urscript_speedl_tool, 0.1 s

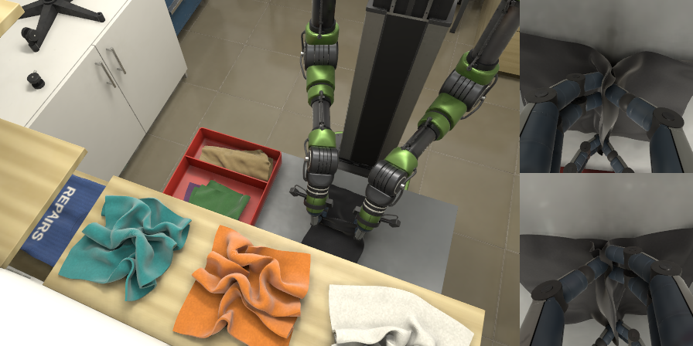R 99 1145 467, 12 99 -2, 38 -3 93, 0, tips 0 -7 144, 12 8 146, -12 7 146. L 213 1133 421, -8 99 8, -39 4 -92, 0, tips 0 7 143, 12 -11 145, -12 -9 145. Base. Camera 1183, -7 88 48, 100 8 0

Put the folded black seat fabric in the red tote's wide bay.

speedl(in_tool([-0.009, 0.000, 0.004, -0.05, -0.04, 0.01]), a=5) # right
rq_move(255) # right
set_thumb([0.000, 0.000, 0.000]) # right
set_index([0.000, 0.000, 0.000]) # right
set_middle([0.000, 0.000, 0.000]) # right
speedl(in_tool([0.000, 0.000, 0.000, 0.00, 0.00, 0.00]), a=5) # left
rq_move(255) # left
set_thumb([0.000, 0.000, 0.000]) # left
set_index([0.000, 0.000, 0.000]) # left
set_middle([0.000, 0.000, 0.000]) # left
set_base([0.000, 0.000, 0.00])
